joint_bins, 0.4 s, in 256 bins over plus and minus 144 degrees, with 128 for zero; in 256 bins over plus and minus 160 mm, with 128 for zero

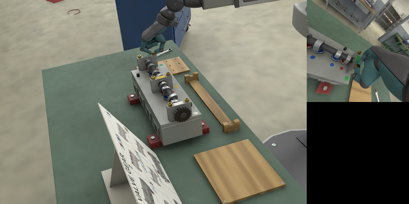R joints 19 86 98 5 -50 -8, 702 -201 145, -1 1 -100, 97 -22 -2, 0, tips 18 36 104, 19 59 104, 7 32 75, -8 29 69, -17 30 59. Torso joints 711. Base. Camera 1052 1185 850, -19 -81 -55, -95 30 -12

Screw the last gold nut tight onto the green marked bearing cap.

121 128 148 98 114 184 0 128 128 128 128 128 128 128 128 126 128 128 126 128 129 127 128 128 128 128
